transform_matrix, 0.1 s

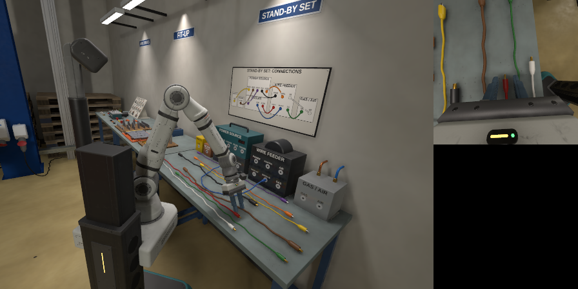R 163 -418 56, -28 -37 -89, -80 61 0, 32. Base. Camera -637 -457 616, 93 19 -31, 23 -97 7
matrix: -0.537 -0.795 -0.281 0.163 -0.704 0.606 -0.370 -0.418 0.465 -0.001 -0.885 0.056; gripper: 0.032
base: 0.000 0.000 0.000

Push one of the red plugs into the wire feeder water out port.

matrix: -0.543 -0.790 -0.283 0.174 -0.708 0.612 -0.351 -0.412 0.450 0.010 -0.893 0.040; gripper: 0.027
